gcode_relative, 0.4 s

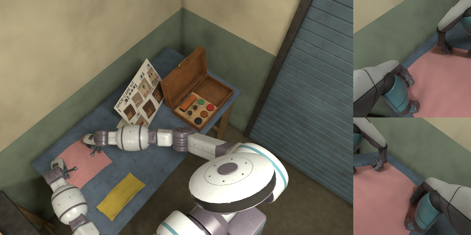R 847 148 23, 0 1 -100, 98 21 0, 50, tips 21 23 153, 30 93 155, 6 93 154. L 844 362 24, 0 -1 -100, -98 18 0, 51, tips 21 -22 153, 30 -93 154, 6 -93 155. Base. Camera -43 298 1608, 37 -36 -85, -70 -71 0

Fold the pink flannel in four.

T1 G91 G1 X0.2 Y0.4 Z-3.1 A0.0 B0.0 C0.0 S48.6
T1 M100 (thumb) 0.0 1.8 0.4
T1 M100 (index) 0.0 -1.9 0.0
T1 M100 (middle) 0.0 -1.1 -0.1
T2 G91 G1 X0.0 Y0.5 Z-4.2 A0.0 B0.0 C0.0 S48.0
T2 M100 (thumb) 1.0 -2.6 -0.2
T2 M100 (index) 0.0 1.0 0.0
T2 M100 (middle) 0.0 2.0 -0.1
